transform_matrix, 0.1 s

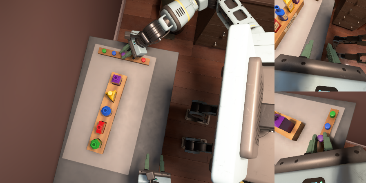R 591 -253 58, 60 34 -72, 49 -87 0, 19. L 372 181 190, 5 -70 -71, -100 -8 1, 42. Base. Camera 453 90 1076, 4 -17 -98, -98 -19 -1
right matrix: 0.625 0.494 0.604 0.591 0.359 -0.869 0.340 -0.253 0.693 0.005 -0.721 0.058; gripper: 0.019
left matrix: 0.063 -0.997 0.052 0.372 -0.707 -0.081 -0.703 0.181 0.705 0.008 -0.709 0.190; gripper: 0.042
base: 0.000 0.000 0.000

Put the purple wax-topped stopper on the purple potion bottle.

right matrix: 0.625 0.495 0.603 0.589 0.359 -0.869 0.341 -0.232 0.693 0.004 -0.721 0.087; gripper: 0.000
